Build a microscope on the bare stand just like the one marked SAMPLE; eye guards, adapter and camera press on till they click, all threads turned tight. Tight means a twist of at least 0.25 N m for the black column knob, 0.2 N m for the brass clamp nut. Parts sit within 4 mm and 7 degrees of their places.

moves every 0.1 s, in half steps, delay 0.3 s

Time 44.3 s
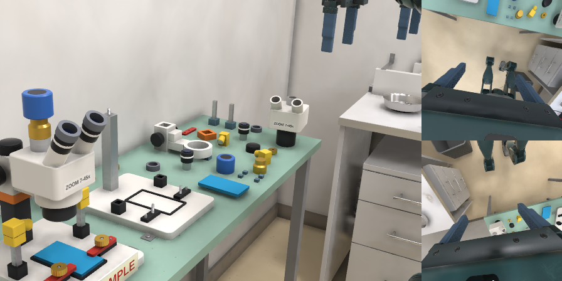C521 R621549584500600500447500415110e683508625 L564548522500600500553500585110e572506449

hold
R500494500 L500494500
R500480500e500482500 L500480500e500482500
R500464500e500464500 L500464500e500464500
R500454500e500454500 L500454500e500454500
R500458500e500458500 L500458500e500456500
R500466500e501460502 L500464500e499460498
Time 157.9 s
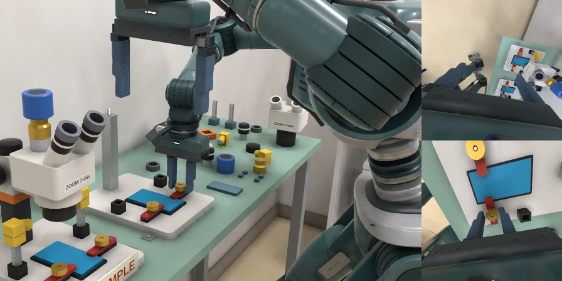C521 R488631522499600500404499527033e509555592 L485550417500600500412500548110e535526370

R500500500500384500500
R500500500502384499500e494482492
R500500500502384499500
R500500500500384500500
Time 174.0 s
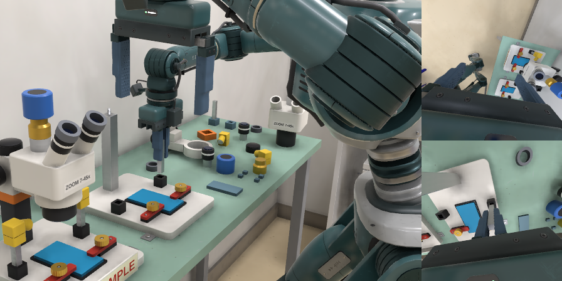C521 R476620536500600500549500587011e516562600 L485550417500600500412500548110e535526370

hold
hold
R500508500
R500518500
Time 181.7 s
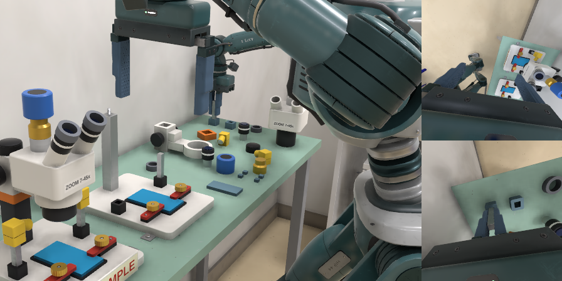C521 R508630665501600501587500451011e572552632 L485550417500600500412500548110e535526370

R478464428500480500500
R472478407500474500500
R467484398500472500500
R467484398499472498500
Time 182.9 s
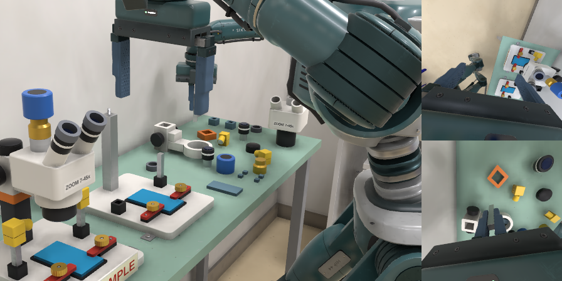C521 R492613613500600501600500500011e564551631 L485550417500600500412500548110e535525370

R469486400499472498500
R469484400499472498500
R467484398498472501500
R466484397498472501500
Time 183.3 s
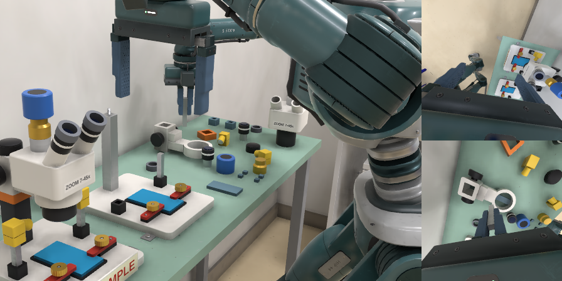C521 R485609591500600501598499520011e550553627 L485550417500600500412500548110e535526370

R467484398500472500500
R466484399500472500500
R466486399498472501500e423492441
R466490397498470501500e427494438
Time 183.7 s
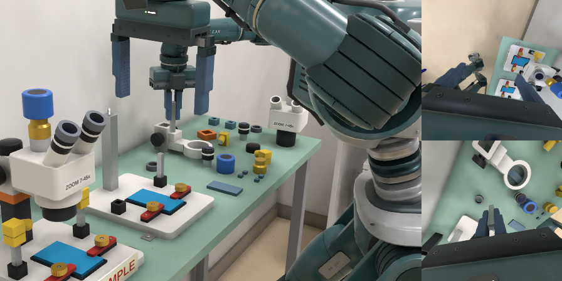C521 R478606569500600501592499540011e534554619 L485550417500600500412500548110e535526370

R467496398500470500500
R467502398500472500500
R467510398498472501500
R467518398498472501500
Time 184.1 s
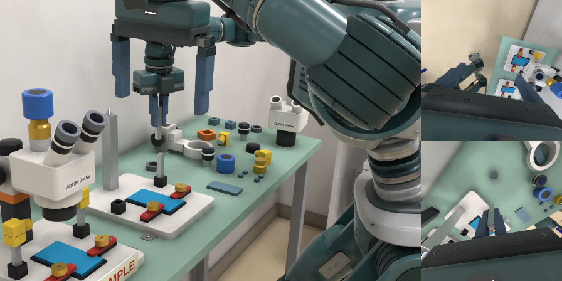C521 R471604547500600501581500559011e518554605 L485550417500600500412500548110e535526370

R467526401500472500500
R467528401500472500500
R467530401498472501500
R468530405498474501500
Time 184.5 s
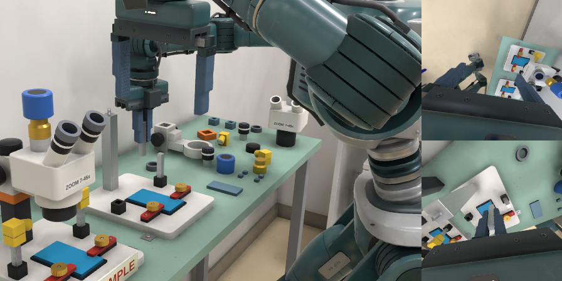C521 R464607525500600501567499574011e507555587 L485550417500600500412500548110e535526370

R477530426498480501500
R484528451498486501500
R490518475498492501500
R494508489
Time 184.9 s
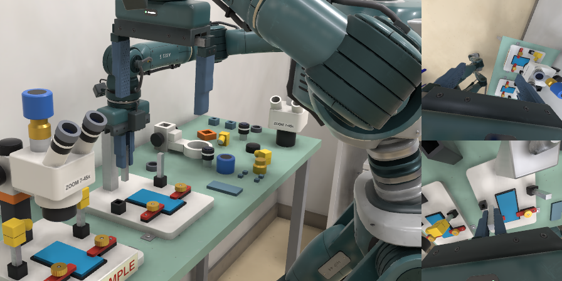C521 R458614506500600500552499586011e501558568 L485550417500600500412500548110e535526370

hold
R500502500500500500500
hold
hold
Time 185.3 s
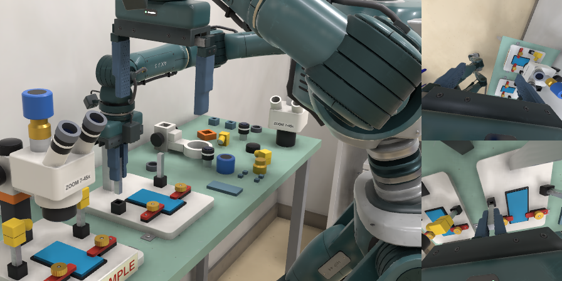C521 R457616502500600500549500587011e501559564 L485550417500600500412500548110e535526370

hold
R500514500
R500528500
R499532498
R499524498
R500514500
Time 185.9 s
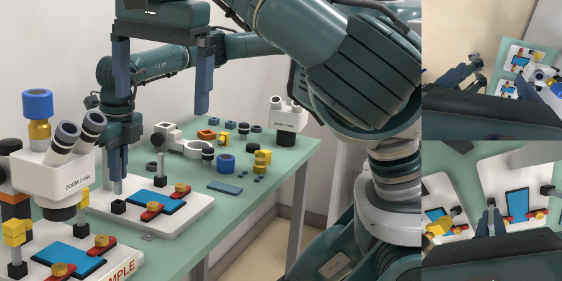C521 R457618502500600500549500587011e501560564 L485550417500600500412500548110e535526370

hold
hold
hold
R500508500
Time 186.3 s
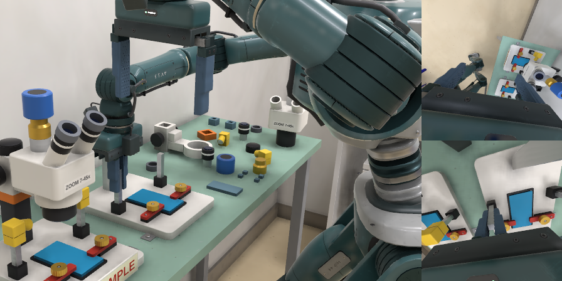C521 R457623502500600500549500587011e501562563 L485550417500600500412500548110e535526370

R500516500
R502522499
R500520500
R500512500
R500504500
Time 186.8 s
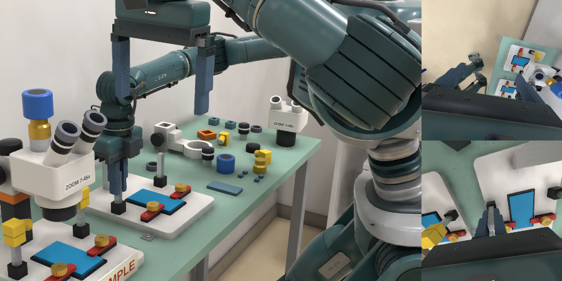C521 R457625502500600500549500587011e501563563 L485550417500600500412500548110e535526370

hold
hold
R500504500500500500511
hold
hold
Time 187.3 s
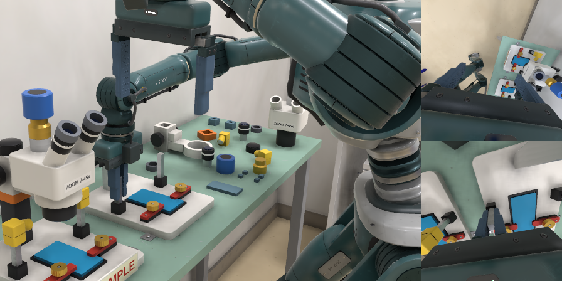C521 R457627502500600500548500587011e501564563 L485550417500600500412500548110e535526370

hold
hold
hold
hold
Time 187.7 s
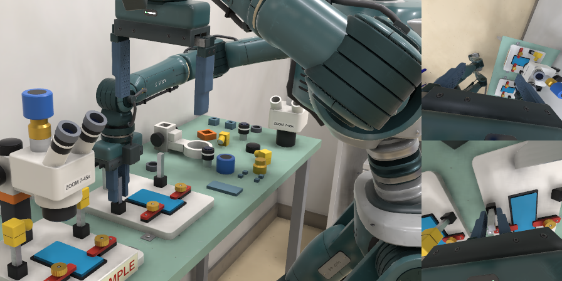C521 R457627502500600500548500587022e502564562 L485550417500600500412500548110e535526370

hold
hold
hold
hold
R500474500
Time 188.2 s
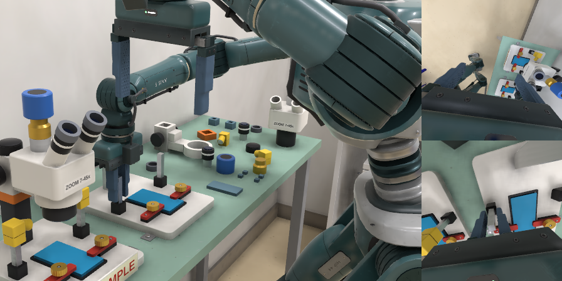C521 R457627502500600500548500587022e502564563 L485550417500600500412500548110e535526370

R500448500
R501430502500498500500
R505430509500496500503
R520450541500484500500
R537476575500470500504
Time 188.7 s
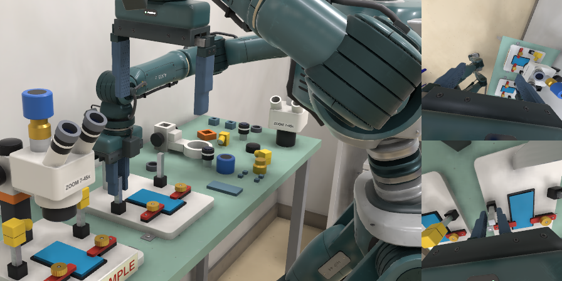C521 R457620502500600500548500588022e501560564 L485550417500600500412500548110e535526370

R545492595500462500500
R547498598502460499500
R549502599502460499500
R547504598500460497504
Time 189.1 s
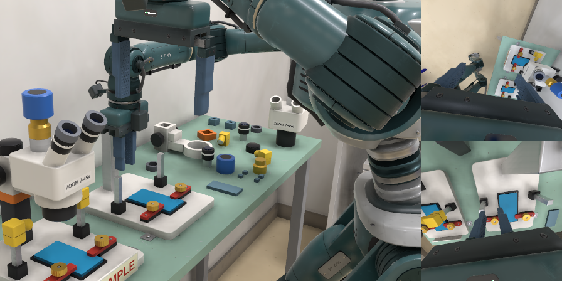C521 R462611513499600500535500594026e504556579 L485550417500600500412500548110e535526370

R547504598500460497500
R547506598502460499500
R549508597500460500500
R549510597500462500503
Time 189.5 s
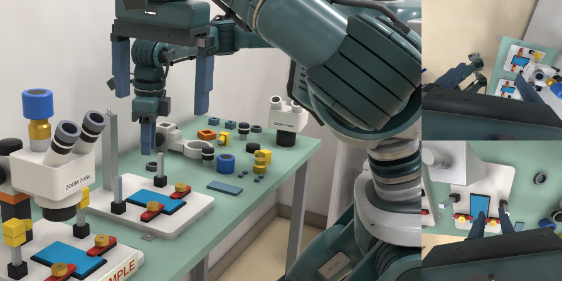C521 R472611534500600500506500600030e514556600 L485550417500600500412500548110e535526370

R548512595502462499500
R549514597502460499500
R550514595500460497500
R549514594499460498500
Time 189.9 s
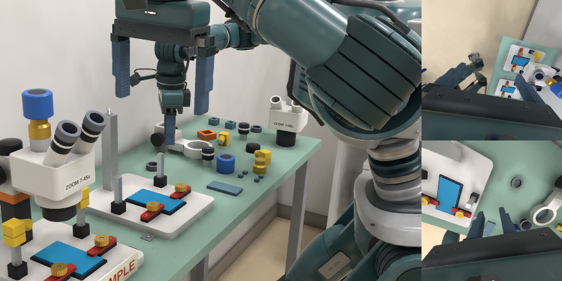C521 R482613555499600500477500597033e530555616 L485550417500600500412500548110e535526370

R549516597500460500500e595482542
R549516597500460500504
R548514592500460500500
R549516594502460499500
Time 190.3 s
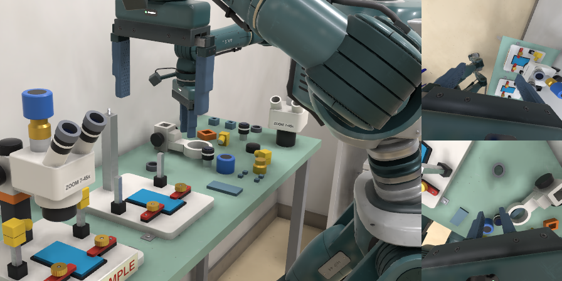C521 R492616575500600500450500586033e550553627 L485550417500600500412500548110e535526370

R548514595502460499500
R549514597500460500500
R548514595500460500500
R545516589500462500503
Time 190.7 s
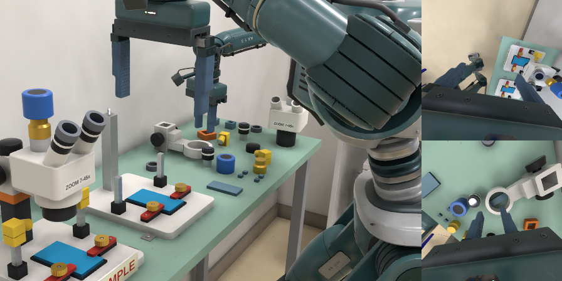C521 R502619596500600500427500569037e569549632 L485550417500600500412500548110e535526370

R535522569500470500500
R523524548502480499500
R512518524502490499500
R506510511500496500500
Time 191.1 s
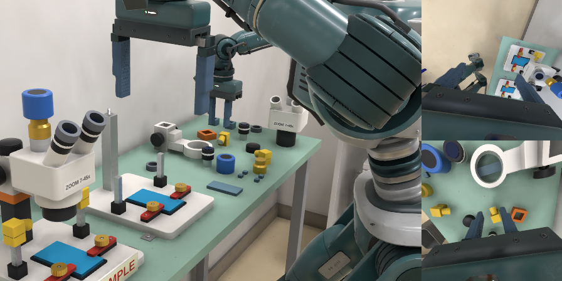C521 R512623615500600500411500546040e584546632 L485550417500600500412500548110e535526370

R502504503500498500500
hold
R500500500
hold
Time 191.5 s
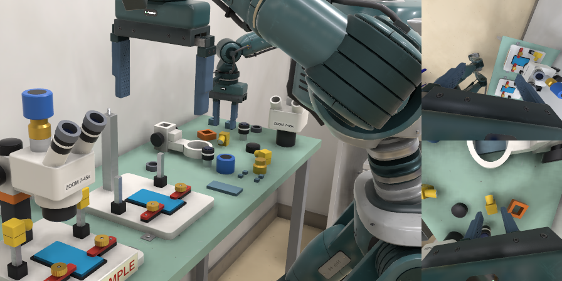C521 R515626620500600500408500539040e585546632 L485550417500600500412500548110e535526370

R500500500
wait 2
R500516500
R500530500500498500500
R500540500
R498540501
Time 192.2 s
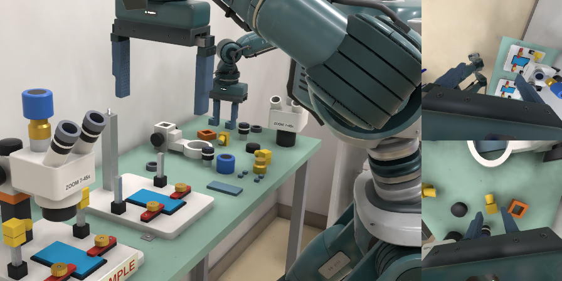C521 R515627620500600501408500539040e585546632 L485550417500600500412500548110e535526370

R498538501
R500534500
R500522500
hold
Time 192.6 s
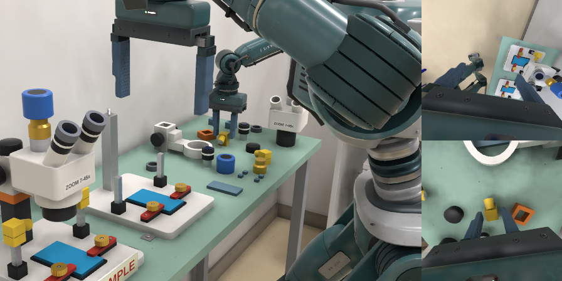C521 R515636620500600500408500538040e581548632 L485550417500600500412500548110e535526370

hold
R500498500500500500460
hold
hold
R500500500
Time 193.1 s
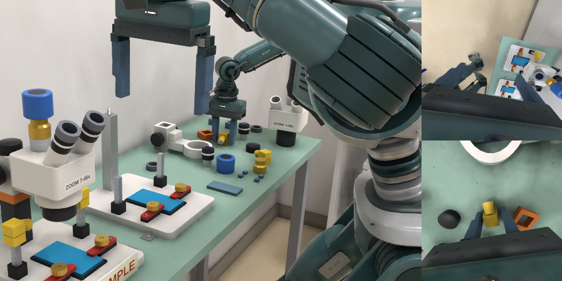C521 R515638620500600501408500538040e580548632 L485550417500600500412500548110e535526370

hold
hold
hold
hold
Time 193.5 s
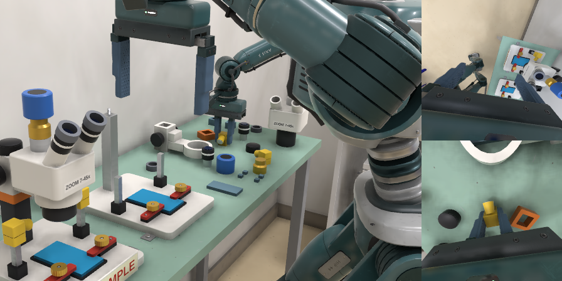C521 R515638620500600501408500538025e581548632 L485550417500600500412500548110e535526370

R499476496
R494452489
R479446461
R464454432500502500500
R454458419500504500500
R451460416500504500500e436510500
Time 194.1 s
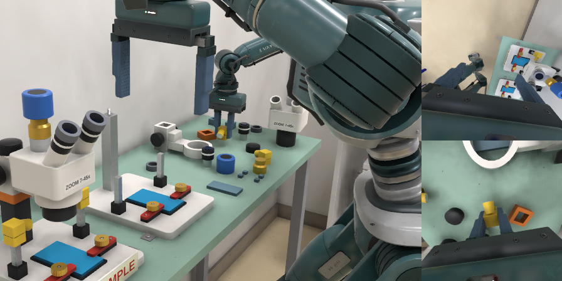C521 R513631617500600500408500538025e581548632 L485550417500600500412499548110e535526370

R453462412
R453464412500502500500
R456468410500504500500
R456470410500504500500
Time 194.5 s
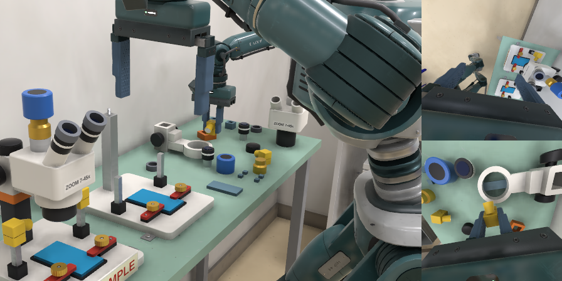C521 R503622599500600501409500541025e568550632 L485550417500600500412500548110e535526370

R456474410498504501500
R456476407e410500467
R458478406500504500500
R460480404
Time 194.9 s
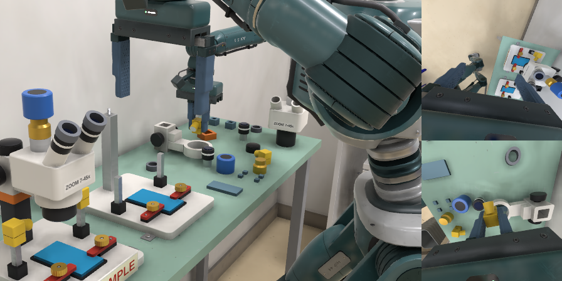C521 R493615579500600501410500543025e551552627 L485550417500600500412500548110e535526370

R460482404498504501500
R461482406
R460480404500504500500
R459482407
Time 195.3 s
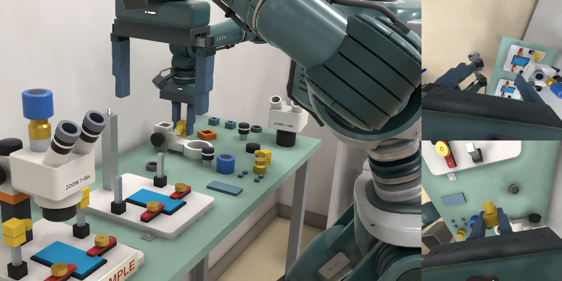C521 R485611559500600500411500546025e532552618 L485550417500600500412500548110e535526370

R467492427
R480502452498502501500
R488506476
R496504488
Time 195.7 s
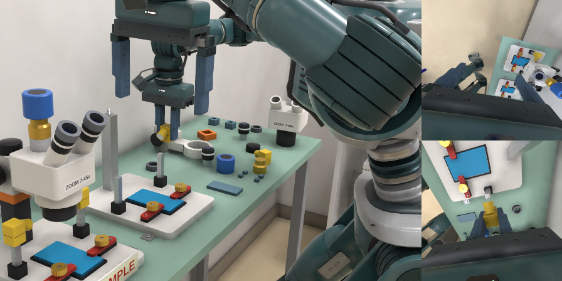C521 R477608540500600501412500547025e517553604 L485550417500600500412500548110e535526370

hold
hold
hold
hold
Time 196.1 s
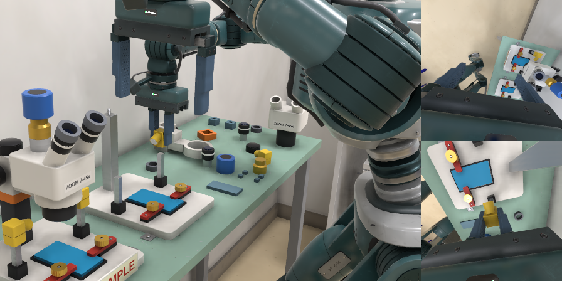C521 R476609536499600500412500548025e515553601 L485550417500600500412500548110e535526370

hold
R500514500
R498528501
R498532501
R499524498
R500514497
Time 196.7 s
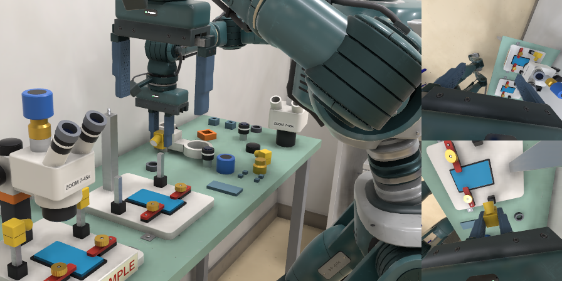C521 R476612536500600500412500548025e515555601 L485550417500600500412500548110e535526370

hold
hold
hold
R501506502
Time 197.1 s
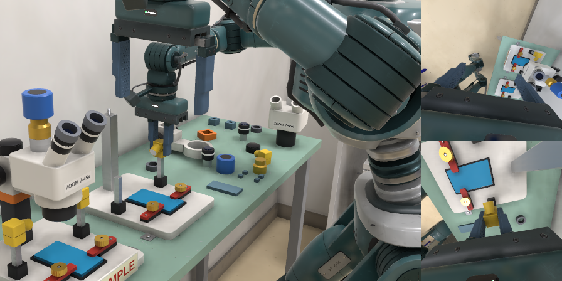C521 R475615536499600500412500548025e515556601 L485550417500600500412500548110e535526370

R501512502
R500514500
R498514501
hold
hold
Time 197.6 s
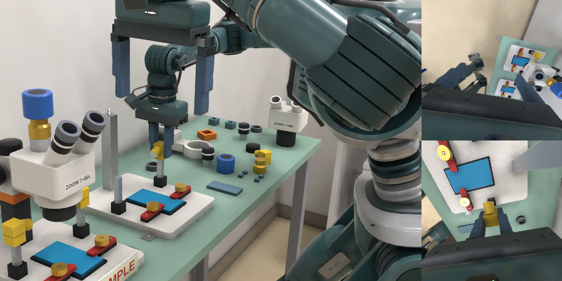C521 R476617536500600500412500548025e515557601 L485550417500600500412500548110e535526370

R500504500500500500511
hold
hold
hold
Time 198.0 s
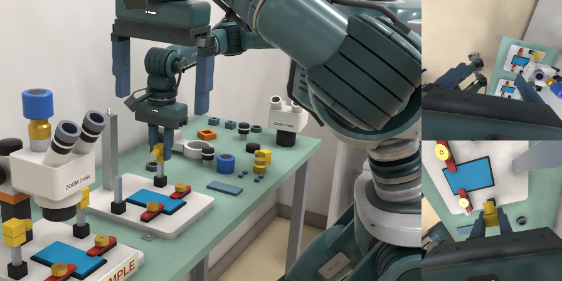C521 R476618536500600500412500548029e515558601 L485550417500600500412500548110e535526370

hold
hold
hold
hold
R500476500
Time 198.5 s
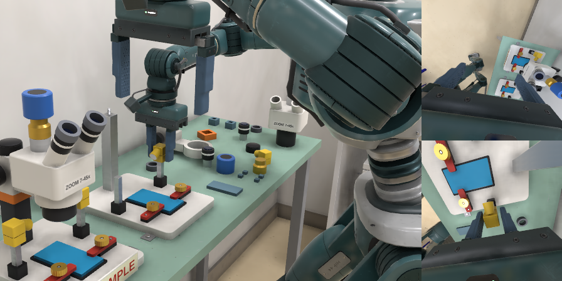C521 R476618536500600500412500548036e515558601 L485550417500600500412500548110e535526370

R501452502
R508440507499496498500
R521446517498490497500
R537466534493480495500
R551490548489470493500
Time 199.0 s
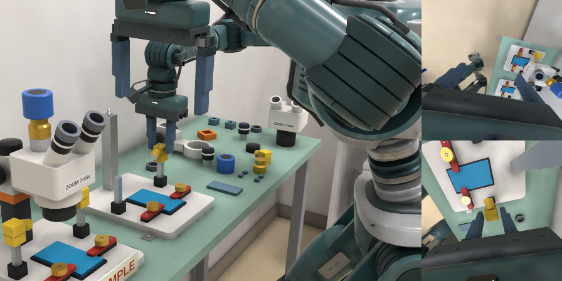C521 R476610537500600500412500547036e515554602 L485550417500600500412500548110e535526370

R559504555487466493500
R562506555487466493500
R561510554485468494500e575496555
R560516552485468497500
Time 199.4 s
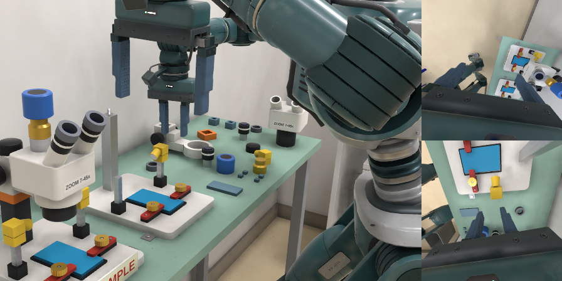C521 R486606546504600493404506529036e525553613 L485550417500600500412500548110e535526370

R558520554485468497500
R558522554485468497503
R557524552483468498500
R558524554482466499500
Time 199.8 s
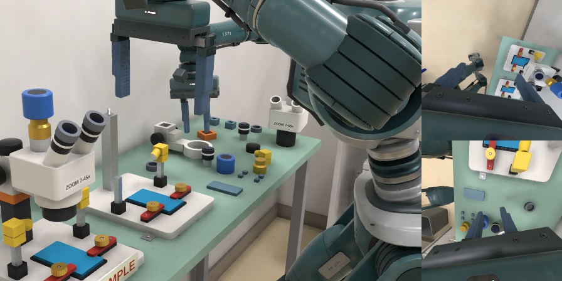C521 R499609558510598484401511504036e542553624 L485550417500600500412500548110e535526370

R558522554482466499500
R558522554483468498500
R558522551483468498500
R557524552484468500500
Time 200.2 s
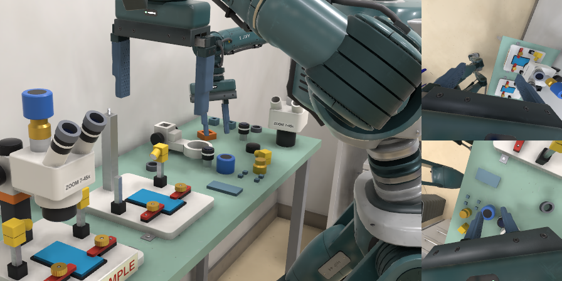C521 R511614569516595475403510479039e561552630 L485550417500600500412500548110e535526370

R558524554484468500500
R559522555482466499500
R558522554482466499500
R557524552484468500500
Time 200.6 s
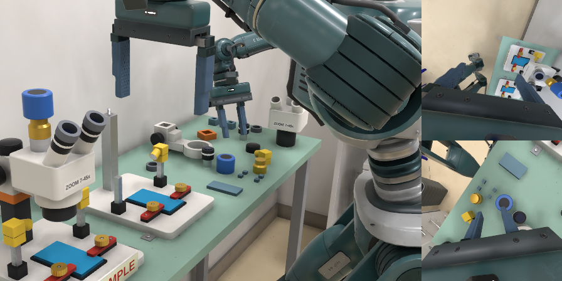C521 R523619581523592468410507456039e575550632 L485550417500600500412500548110e535526370

R546524535489476499500
R533524519492484499500
R517518509
R508510504
